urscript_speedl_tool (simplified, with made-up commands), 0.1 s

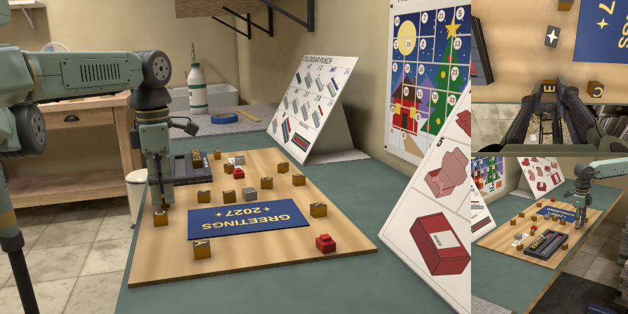R -167 279 728, 0 100 0, 15 0 -99, 25. Camera 1177, -2 28 96, 100 7 0

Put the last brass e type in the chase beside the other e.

speedl(in_tool([0.000, 0.000, -0.018, 0.00, 0.00, 0.00]), a=5)
rq_move(208)
